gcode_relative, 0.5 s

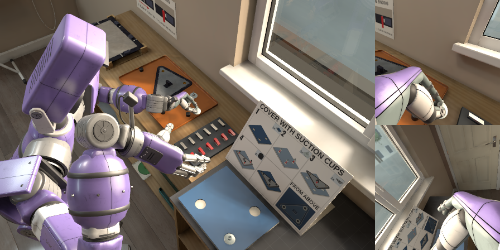R 438 -141 568, 45 67 -59, 68 -69 -25, 96, tips 15 -12 123, 21 106 124, 4 106 125, -13 107 122. L 467 412 84, 71 -10 -69, -14 -99 0, 2, tips 16 -35 124, 17 -58 125, 7 -45 63, -10 -42 56. Base. Camera 448 -601 1195, -1 64 -77, 100 0 -1

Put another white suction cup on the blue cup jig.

T2 G91 G1 X49.8 Y-106.7 Z-0.9 A-0.1 B0.0 C-12.2 S0.6
